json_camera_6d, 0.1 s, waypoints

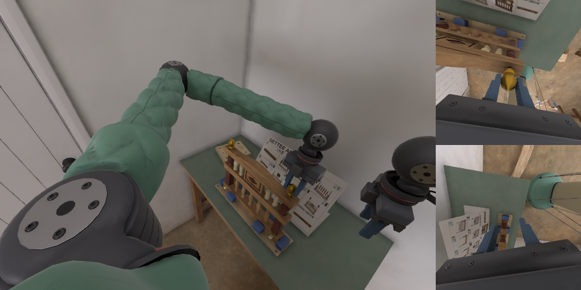R 363 192 440, 0 79 62, -55 52 -66, 46. L 249 148 606, -16 84 52, 58 51 -64, 30. Base. Camera 839, -1 -79 -62
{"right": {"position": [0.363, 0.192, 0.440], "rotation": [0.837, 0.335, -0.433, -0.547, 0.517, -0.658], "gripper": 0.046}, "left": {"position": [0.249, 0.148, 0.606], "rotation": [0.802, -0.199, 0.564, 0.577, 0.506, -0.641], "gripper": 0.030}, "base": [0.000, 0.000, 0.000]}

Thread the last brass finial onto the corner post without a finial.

{"right": {"position": [0.363, 0.192, 0.440], "rotation": [0.834, 0.339, -0.435, -0.552, 0.515, -0.656], "gripper": 0.046}, "left": {"position": [0.248, 0.162, 0.615], "rotation": [0.812, -0.243, 0.531, 0.572, 0.514, -0.639], "gripper": 0.000}, "base": [0.000, 0.000, 0.000]}
